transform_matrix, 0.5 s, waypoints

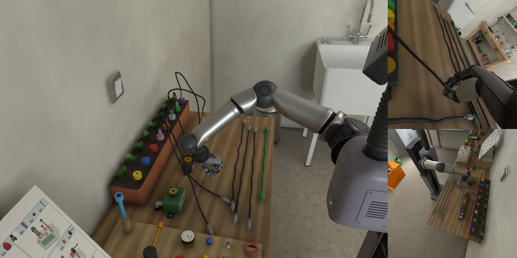R 498 -195 44, 8 -2 -100, -80 -60 -5, 6, tips 12 29 104, 20 47 106, 6 49 105, -8 34 49. Base. Camera 325 628 808, 23 -80 -56, -97 -24 -5
matrix: 0.600 -0.796 0.078 0.498 -0.797 -0.603 -0.018 -0.195 0.062 -0.052 -0.997 0.044; gripper: 0.006; thumb: 0.012 0.029 0.104; index: 0.020 0.047 0.106; middle: 0.006 0.049 0.105; ring: -0.008 0.034 0.049
base: 0.000 0.000 0.000

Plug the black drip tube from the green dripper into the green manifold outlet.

matrix: 0.583 -0.596 0.552 0.505 -0.645 -0.753 -0.133 -0.267 0.494 -0.278 -0.823 0.106; gripper: 0.000; thumb: 0.015 0.050 0.096; index: 0.017 0.034 0.101; middle: 0.004 0.038 0.101; ring: -0.008 0.035 0.048
